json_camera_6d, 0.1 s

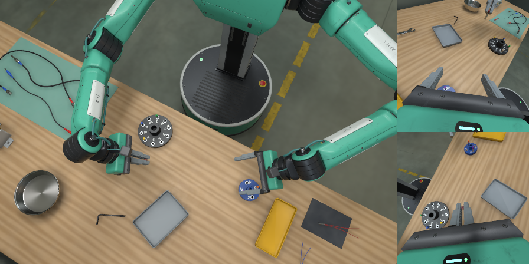R -165 86 837, 60 25 76, 1 95 -32, 7. L 135 137 854, -78 24 58, -10 -96 27, 95. Camera 1780, 0 -31 -95
{"right": {"position": [-0.165, 0.086, 0.837], "rotation": [0.801, -0.200, -0.565, 0.012, 0.948, -0.318], "gripper": 0.007}, "left": {"position": [0.135, 0.137, 0.854], "rotation": [-0.624, -0.154, -0.766, -0.096, -0.958, 0.271], "gripper": 0.095}}

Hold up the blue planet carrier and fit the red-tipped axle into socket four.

{"right": {"position": [-0.159, 0.087, 0.838], "rotation": [0.800, -0.200, -0.565, 0.013, 0.948, -0.318], "gripper": 0.000}, "left": {"position": [0.170, 0.163, 0.868], "rotation": [-0.601, -0.279, -0.749, 0.074, -0.952, 0.296], "gripper": 0.095}}
